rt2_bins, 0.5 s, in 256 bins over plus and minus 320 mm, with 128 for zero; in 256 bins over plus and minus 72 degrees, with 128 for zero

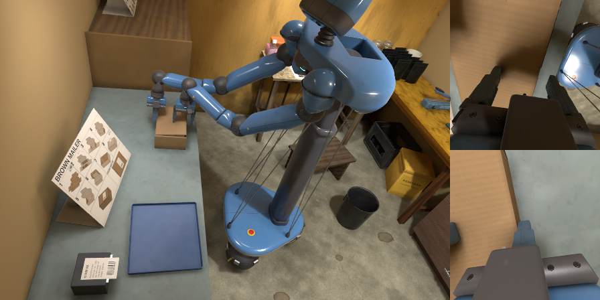R 708 -150 881, 6 31 -95, 100 1 7, 0. L 560 -129 903, 7 0 -100, -100 -2 -7, 82. Base. Camera 582 1184 1983, -15 -71 -69, -99 6 16

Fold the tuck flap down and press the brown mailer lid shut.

0 128 128 128 128 128 128 255 128 128 125 128 131 128 33 128 128 128
